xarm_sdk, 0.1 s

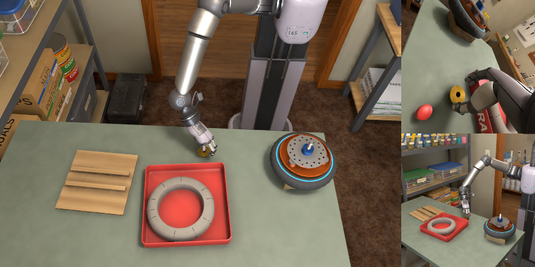R 513 -323 48, 0 0 -100, 66 75 0, 53, tips 12 6 105, 20 72 106, 5 72 106, -8 34 56. Base. Camera 1128 -301 984, -58 -3 -81, -5 100 0
arm.set_servo_cartesian([512.7, -323.0, 47.6, -180.0, 0.1, 138.4])
arm.set_gripper_position(562)
arm.move_thumb(12.2, 6.3, 104.5)
arm.move_index(19.8, 72.3, 105.6)
arm.move_middle(5.3, 72.2, 105.6)
arm.move_ring(-8.4, 33.9, 55.6)
base.move(0.0, 0.0, 0.0)

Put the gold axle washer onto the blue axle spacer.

arm.set_servo_cartesian([513.4, -323.0, 45.8, -180.0, 0.1, 138.4])
arm.set_gripper_position(565)
arm.move_thumb(12.4, 6.5, 104.5)
arm.move_index(19.8, 72.5, 105.6)
arm.move_middle(5.3, 72.4, 105.6)
arm.move_ring(-8.4, 34.0, 55.0)
base.move(0.1, -0.1, 0.0)
